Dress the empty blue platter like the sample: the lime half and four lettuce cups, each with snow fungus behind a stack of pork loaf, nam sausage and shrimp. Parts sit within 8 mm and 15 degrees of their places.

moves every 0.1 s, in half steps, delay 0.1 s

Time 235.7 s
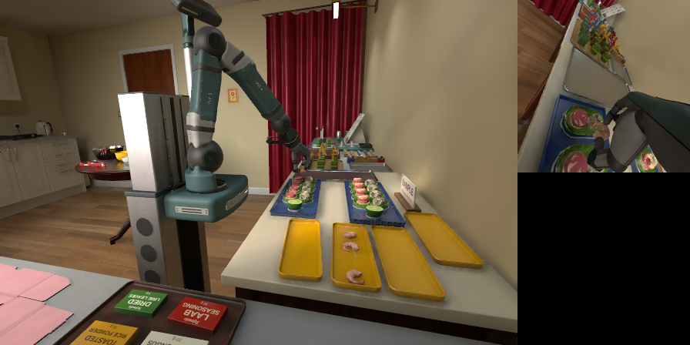C513 R540566508508599490576500565016t517525607i518567608m506545564e462451459

R486534542500488500500
R493532521t500503498
R501524506t499502499i500497499m500499501
R502512500m500499502
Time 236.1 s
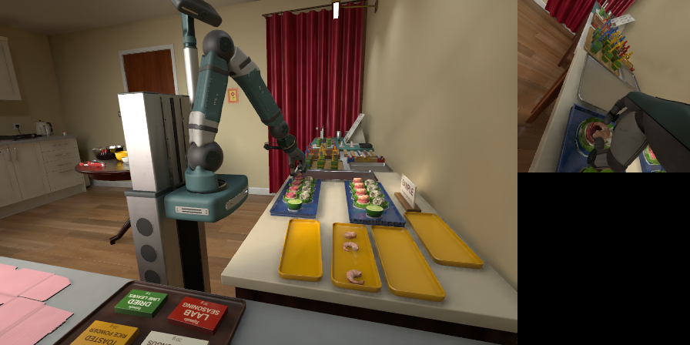C513 R538572515509599490571500570016t517525607i517567608m506545564e467452464

Rm500499503
Rt500501499
hold
hold
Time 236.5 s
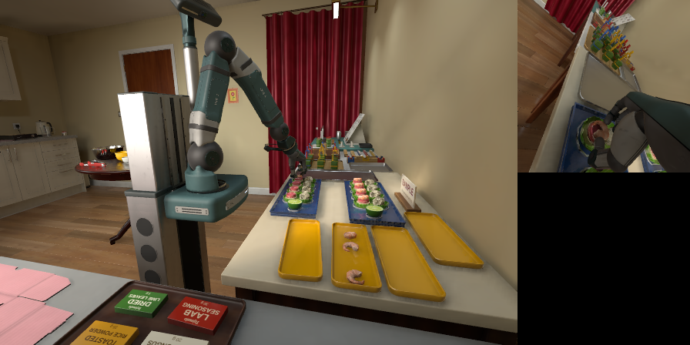C513 R539573515509599490572500570016t517525607i517567608m506544567e469453465

hold
R502500498
hold
R502500500
R502500500
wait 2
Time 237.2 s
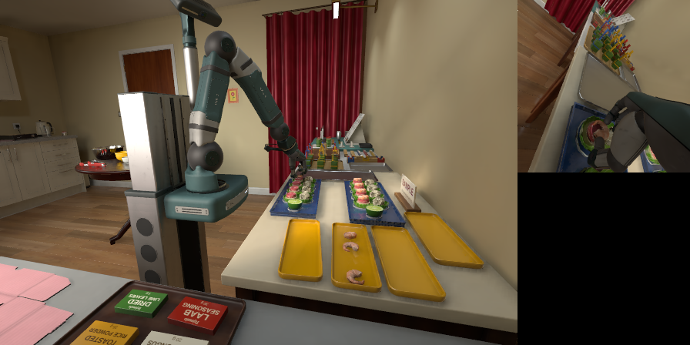C513 R539573515509599490572500570016t517525606i517567608m506544567e469453465

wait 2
Ri501497499m500500501
R500498500t500501500i500499500m500500501
R500496500t500499500i500501500m500500499
R500494500t499496501i499504500m500500499
